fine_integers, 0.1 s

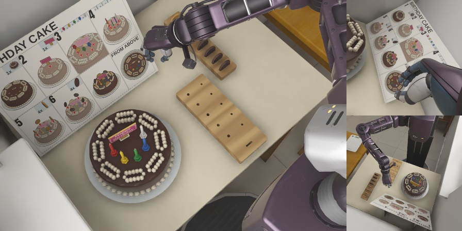R 535 -124 170, 8 -4 -100, 85 53 5, 16, tips 13 24 105, 20 53 106, 5 54 105, -8 34 55, -18 33 50. Base. Camera 140 213 991, 28 -28 -92, -72 -70 -1
53478,-12388,17030,14864,26656,52,1635,1278,2417,10464,2021,5274,10572,493,5351,10539,-795,3412,5490,-1815,3290,4961,0,0,0

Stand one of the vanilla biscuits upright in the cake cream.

56419,-16741,15370,17171,24988,-426,821,1280,2866,10356,1969,5018,10424,493,5089,10391,-797,3418,5488,-1803,3288,4968,-7,19,1
